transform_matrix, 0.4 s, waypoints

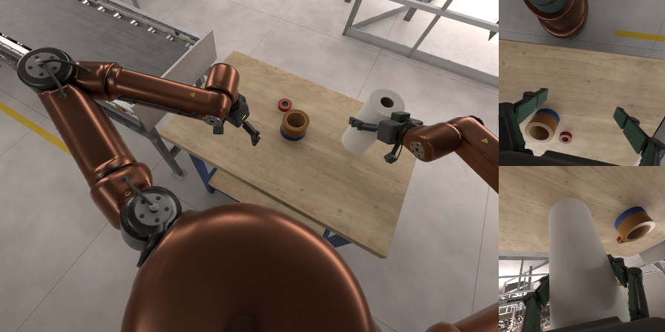R 706 -84 182, 60 47 -65, -61 79 0, 102. L 452 292 149, 17 -3 -98, 15 99 0, 138. Camera 79 31 821, 37 22 -90, 50 -86 0
right matrix: -0.509 -0.614 0.603 0.706 -0.398 0.789 0.467 -0.084 -0.763 -0.002 -0.647 0.182; gripper: 0.102
left matrix: -0.974 0.146 0.172 0.452 0.144 0.989 -0.025 0.292 -0.174 0.000 -0.985 0.149; gripper: 0.138

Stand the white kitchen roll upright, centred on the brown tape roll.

right matrix: -0.529 -0.574 0.625 0.687 -0.371 0.819 0.438 0.067 -0.763 0.000 -0.646 0.211; gripper: 0.101
left matrix: -0.974 0.146 0.172 0.452 0.143 0.989 -0.025 0.292 -0.174 0.000 -0.985 0.149
